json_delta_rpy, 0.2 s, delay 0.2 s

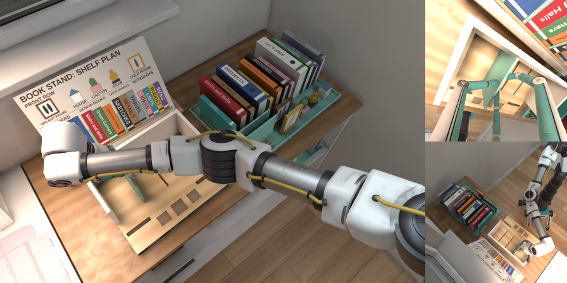R 659 -412 127, -18 -21 -96, -63 -72 28, 26, tips 0 2 195, 24 15 199, -24 15 199. Base. Camera 318 -43 1007, 8 -51 -85, -99 -16 0

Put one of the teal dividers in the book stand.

{"arm": {"grip": 0.26, "thumb": {"thumb_x": 0.0, "thumb_y": -13.7, "thumb_z": 5.6}, "index": {"index_x": 7.6, "index_y": 8.9, "index_z": 1.7}, "middle": {"middle_x": -6.7, "middle_y": 8.5, "middle_z": 1.5}}}
